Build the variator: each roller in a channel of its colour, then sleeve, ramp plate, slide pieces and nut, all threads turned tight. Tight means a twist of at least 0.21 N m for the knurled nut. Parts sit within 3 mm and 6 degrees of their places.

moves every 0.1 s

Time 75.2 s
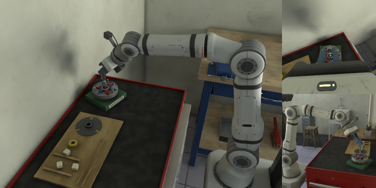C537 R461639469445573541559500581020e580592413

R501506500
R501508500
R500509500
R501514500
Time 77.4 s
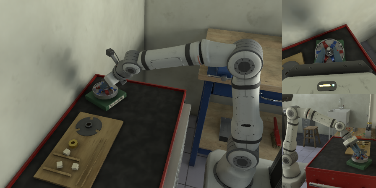C537 R462657469445573541559500580027e578592413

R509488494
R510486493
R507486490
R501486486
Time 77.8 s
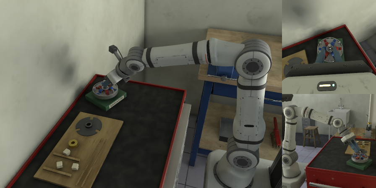C537 R465651465445573541559500580027e583591411

R495489476
R490496462
R488504453500500500513
R487510450
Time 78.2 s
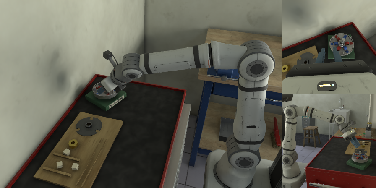C537 R461650449445573541560500580027e583591409

R487513451
R486515451
R487517453
R488519456
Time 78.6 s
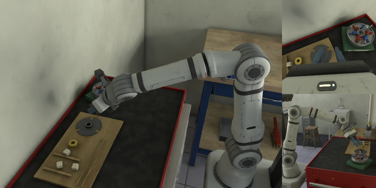C537 R455657429445573541560500580040e578592406

R491519463
R494517474
R496513485499499500500
R498507494
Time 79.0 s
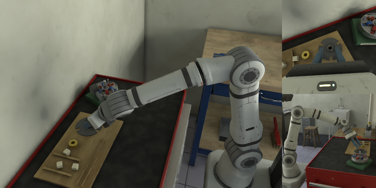C537 R452663419445573540559500581040e573593403

hold
R501501500
hold
R500500500
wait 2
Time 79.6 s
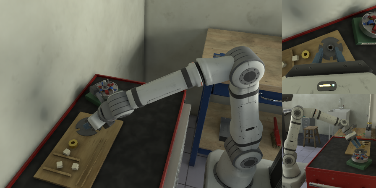C537 R452663419445573540559500581040e573593403

hold
R499502503
R497505507
R495508508
R494509507
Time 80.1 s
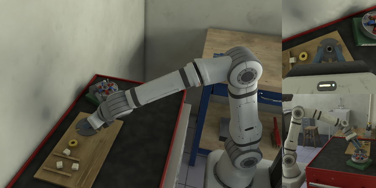C537 R451665421445574540559500581040e571593404

R494509506
R494508505
R496505503
hold
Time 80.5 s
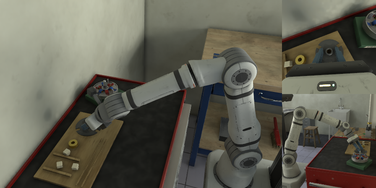C537 R449669423445574540559500581040e568594404

hold
R500499500500500500476
R499500500
hold
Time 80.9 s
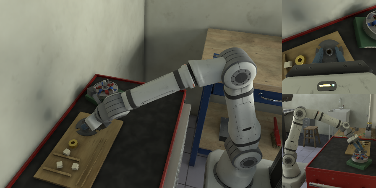C537 R449669423445574540559500581040e568594404

hold
hold
hold
hold
hold
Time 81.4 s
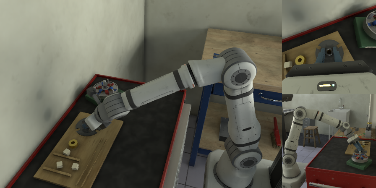C537 R449669423445574540559500581027e568594404

R501492501
R501483504
R504471514500501500500
R508464526500502500500
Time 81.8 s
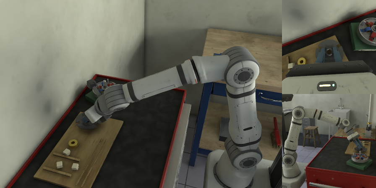C537 R450660427446574540560500580027e571594405

R511464537500503500500
R513467543500504500500
R513473545501504500500
R513477544501503500500
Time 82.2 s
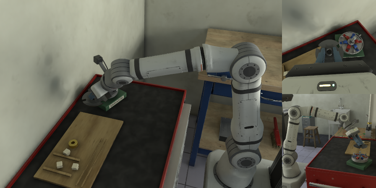C537 R455649442448574543563500578027e577592408

R511485537500503500500
R508492527
R504498515
R502500505501501501500
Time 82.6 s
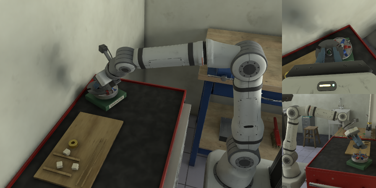C537 R458645455449574544565500576027e579592410

hold
R500500499
hold
hold
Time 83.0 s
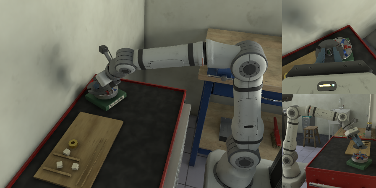C537 R458645455449573545566500575027e579592410

hold
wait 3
R501498506
R503496514
R505497525
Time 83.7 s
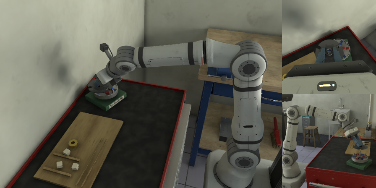C537 R459644458449573545566500576027e579592410

R507499532
R506503530500500500500
R504506522
R502508511
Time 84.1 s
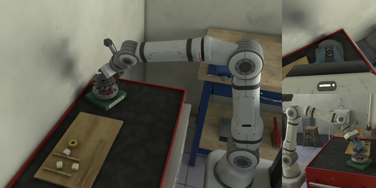C537 R461646470449573544565500576027e578592413

R501509503
R501509499
R500510499
R501511500
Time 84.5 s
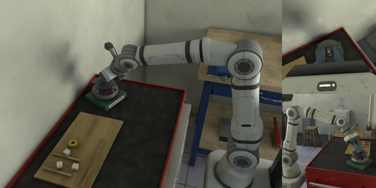C537 R461651470449573545566500576027e578592413

R501512500
R501511501
R501510501
R501507501500500499500
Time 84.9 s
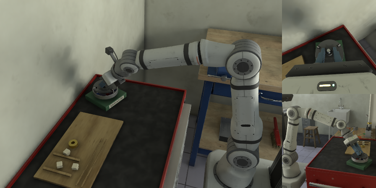C537 R461655470448573544565500576027e577592413

hold
R501500501
hold
hold
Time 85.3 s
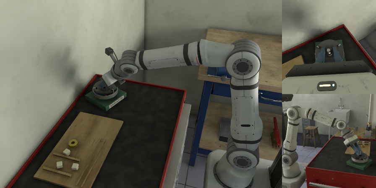C537 R461655470449573544565500576027e577592414

hold
hold
R501500502500500500510
R501500502500500500507
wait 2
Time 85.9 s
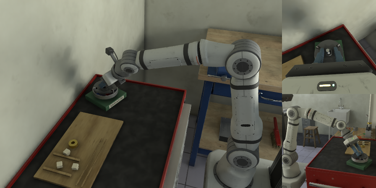C537 R462656470448573544565500576034e577592414

R502497498
R506491495
R510486492
R511484490
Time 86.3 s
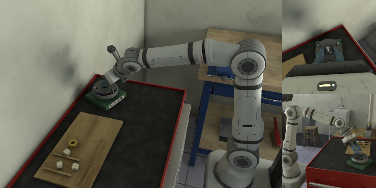C537 R464652468448573544565500576034e580592412

R508484488499499499500
R502485484498498497500
R496487475496496495500
R491492462494493493500
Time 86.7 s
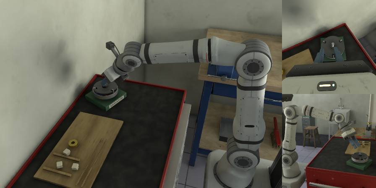C537 R464646459451578539562500579034e582591411

R489496452493491491496
R489499447493491490500
R489502447494491490500
R489504447494490490500
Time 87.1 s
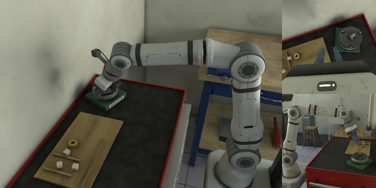C537 R460646437458587525551500586030e577592409

R489506448494490489500
R489507448494490489500
R489508448494490489500
R489508449495491489500
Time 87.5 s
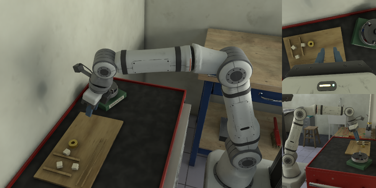C537 R455648418468594514539500592030e567595407

R489510449496491489500
R489511449496491489500
R490512450496491489500
R490514451496491489500
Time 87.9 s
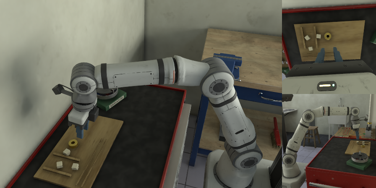C537 R450653394485599504525500597030e553601401

R490515453497491489500
R491517456498492490500
R493517464498494492500
R495517475498496494500
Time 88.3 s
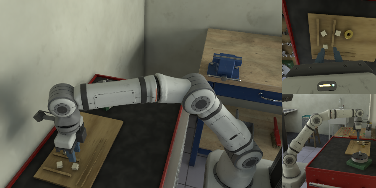C537 R447660377498600501515500599030e539610394

R497513487499497497500
R499507495
R500502499
R500500500
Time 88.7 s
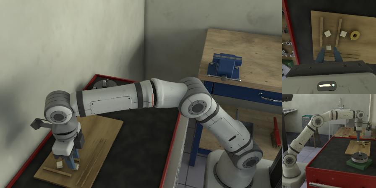C537 R446663375500600500513500599030e537612393

hold
hold
hold
hold
R501505500500501500500
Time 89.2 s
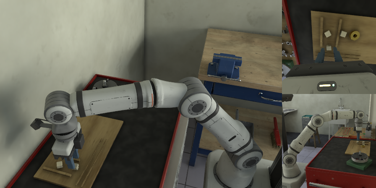C537 R446663375500600500513500599030e537612393

R502510499
R502513499
R501512500500500500481
R500508500
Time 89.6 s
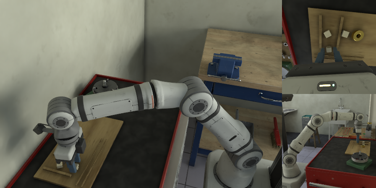C537 R446669374500600500514500599030e537612393

R499504500
hold
hold
hold
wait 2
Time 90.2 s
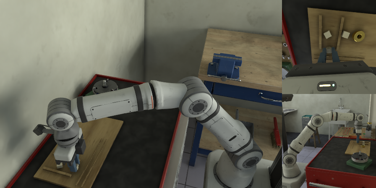C537 R446669374500600500514500599018e537612393

R501493502500501500500
R502486506
R506479519500503500500
R509477533500506500500
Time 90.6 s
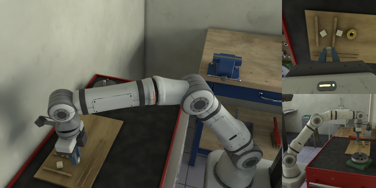C537 R448663380500600500517500599018e538611394

R512478544500508500500
R513481548500509500500
R514484549500509499500
R514486550500509500500
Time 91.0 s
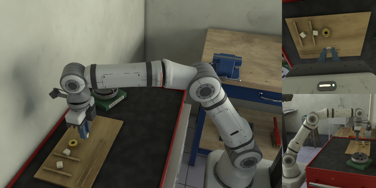C537 R453655400500600499530501595018e545605403

R514488550501509500500
R514488550501510500500
R513489550501510500500
R514490551500509500500
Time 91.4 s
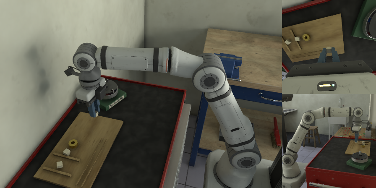C537 R459651421499600500543500590018e551602410

R515491551500509499500
R514493551500509499500
R513495551501509500500
R514496551501509500500
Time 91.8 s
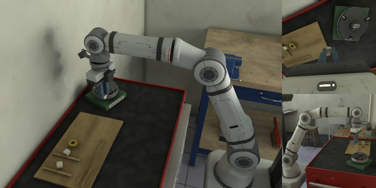C537 R466648443500600500555500584018e554601417

R514498549500509500500
R512502545500509500500
R509506535501507500500
R507509523501504500500
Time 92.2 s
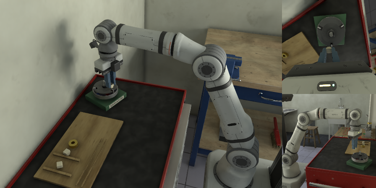C537 R470649459500600500564500577018e555601424

R504507511
R501504504
hold
hold
hold
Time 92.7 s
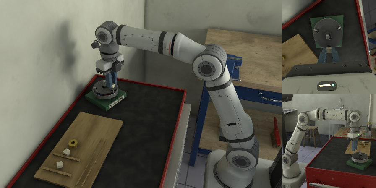C537 R471651461500600500564500577018e556601425

hold
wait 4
R501504499
R501508498
R501509499
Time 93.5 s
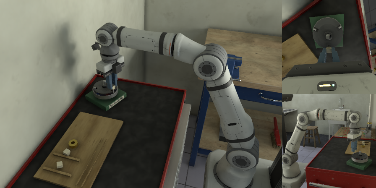C537 R471653461500600500564500577018e556601424

R500507500
R501504501
R501502501
R501503501
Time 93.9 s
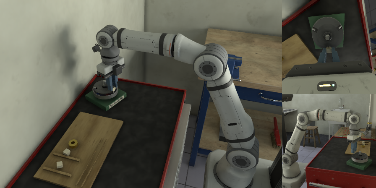C537 R471655461500600500564500577018e556601424

R501504501
R501505501
R500505500
hold
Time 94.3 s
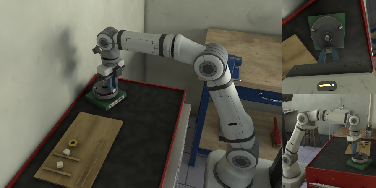C537 R471657461500600500564500577018e557601424

hold
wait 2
R500500500500500500510
R500500500500500500506
hold
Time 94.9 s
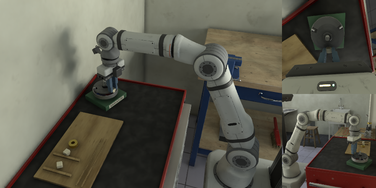C537 R471657461500600500564500577022e556601424

hold
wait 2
R500497500
R500491500
R497485492500506500500
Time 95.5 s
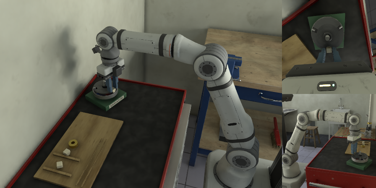C537 R471655461500600500564500577024e556601424

R491481478500516500500
R485484465500524500500
R482490459500530500500
R481496456500533500506
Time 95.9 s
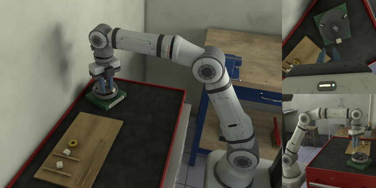C537 R466649449500600500585500553024e553602420

R480499455500533500500
R481501455500533500500
R481502455500533500500
R481503455500533500500
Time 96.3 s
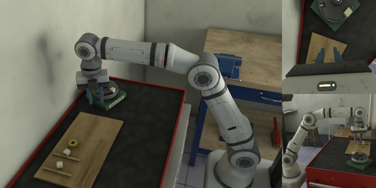C537 R458649432500600501599500513030e548604414

R480504455499534501500
R480505456499534501500
R481505455500533500500
R481506455500533500500
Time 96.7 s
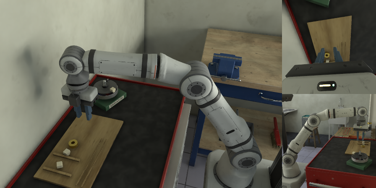C537 R450651413500600500594500465030e540609408

R480508455500533500500
R481509456500533500500
R481511455500533500500
R481513456499533501500
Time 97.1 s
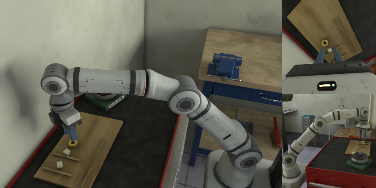C537 R440655392500600501562500422030e530617400

R482514459499531501500
R485515466500526500500
R489516475500519500500
R494513486500511500500
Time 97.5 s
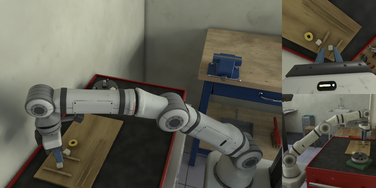C537 R434662377500600501529500404030e522627392

R498507494
hold
hold
hold
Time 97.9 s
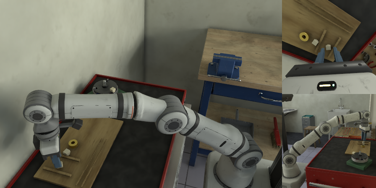C537 R433663376500600500525500403030e521628392

hold
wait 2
R500505501500501500500
R500510502
R500513501
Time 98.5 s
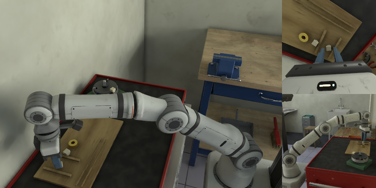C537 R433665376500600500525500403030e522627392

R500513500
R500508500
hold
hold
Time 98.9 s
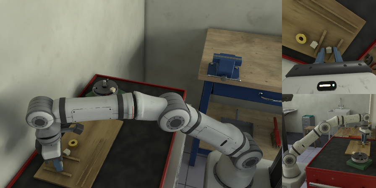C537 R433669376501600500525500403030e523626392

R500500500500500501481
hold
hold
R500501499
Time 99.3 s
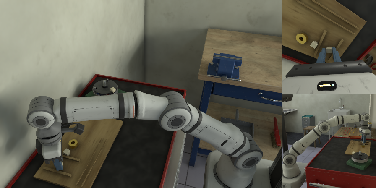C537 R433669376500600500525500403023e523625392

hold
hold
R500501500
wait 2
R500494501500501500500
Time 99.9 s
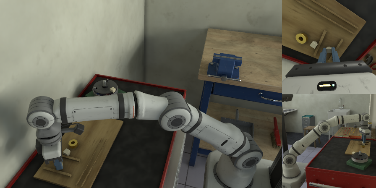C537 R433669376500600500525501403018e523625392

R501486504500503500500
R505477516500509500500
R509472529499515500500
R512472540499521500500
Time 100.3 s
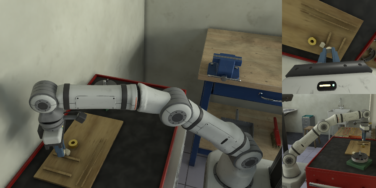C537 R436659385499600500509500400018e525623395

R514476545500525499500
R514480547501526499500
R514482549501526500500
R514484549500527500500
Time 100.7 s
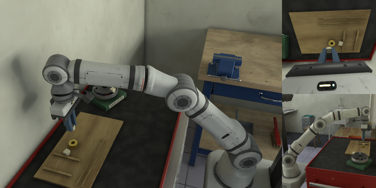C537 R442651405500600500471500404018e531617404

R515486549500527500500
R515488550500527500500
R515488550501527500500
R515489550501528500500
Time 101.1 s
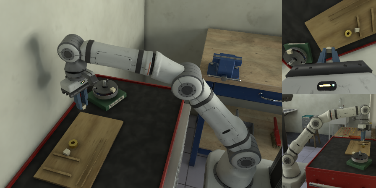C537 R448646426500600500435500424018e536612413

R514491550500528500500
R515493551500528500500
R515494551500528500500
R515495550501528500500
